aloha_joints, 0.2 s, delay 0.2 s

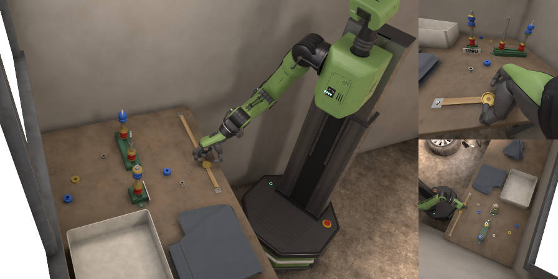R joints -6 21 121 -75 68, 473 -265 826, 33 27 -91, 64 -77 0, 29, tips 16 16 107, 16 78 107, 6 43 74, -10 40 66. Torso joints 687. Base. Camera 1371 327 2109, -57 -38 -73, -65 75 11
[-0.113, 0.362, 2.121, -1.311, 1.194, 0.31, 0.016, 0.016, 0.107, 0.016, 0.078, 0.107, 0.006, 0.043, 0.074, -0.010, 0.040, 0.066, 0.687, 0.000, 0.000, 0.000]

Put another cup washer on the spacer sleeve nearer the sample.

[-0.129, 0.353, 2.071, -1.241, 1.182, 0.31, 0.016, 0.016, 0.107, 0.016, 0.078, 0.107, 0.006, 0.044, 0.074, -0.010, 0.040, 0.066, 0.687, 0.000, 0.000, 0.000]
